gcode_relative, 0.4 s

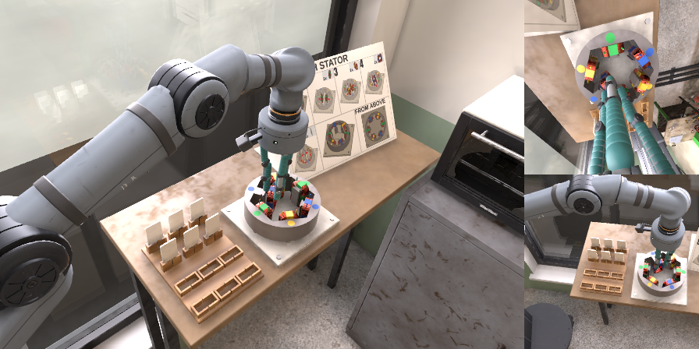R 709 -58 99, -1 0 -100, 22 -98 0, 25. Base. Camera 125 -336 727, 65 35 -67, 52 -85 6

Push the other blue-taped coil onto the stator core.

G91 G1 X-1.6 Y5.9 Z-6.7 A0.4 B0.2 C0.1 S15.5
